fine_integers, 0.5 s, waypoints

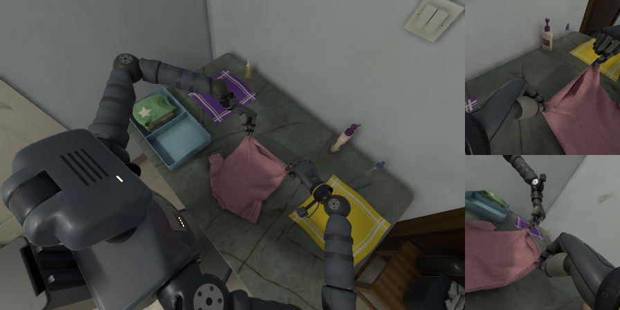R 537 -109 126, 8 51 -86, 29 81 50, 0, tips 13 41 125, 17 53 126, 6 45 62, -10 43 56, -22 41 51. L 538 121 126, -29 -44 -85, -93 35 14, 0, tips 15 -45 125, 16 -58 127, 6 -45 63, -10 -43 56, -22 -42 51. Base. Camera 189 -203 876, 27 34 -90, 76 -65 -2
53661,-10944,12613,-4716,-29889,-8314,0,1340,4137,12462,1681,5256,12587,643,4520,6244,-997,4343,5574,-2182,4149,5079,53818,12117,12599,15314,-21141,2546,0,1453,-4521,12491,1588,-5796,12705,635,-4495,6314,-1016,-4287,5597,-2204,-4202,5085,0,0,0

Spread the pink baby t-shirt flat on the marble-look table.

58619,-10939,9473,-4453,-30020,-8310,0,2115,8419,9798,2595,901,9679,645,4470,6276,-1036,4301,5571,-2114,4070,5155,58809,12078,9465,15415,-21019,1903,0,2141,-9061,9822,2604,-1061,9746,636,-4449,6317,-1065,-4267,5544,-2165,-4199,5077,16,0,0
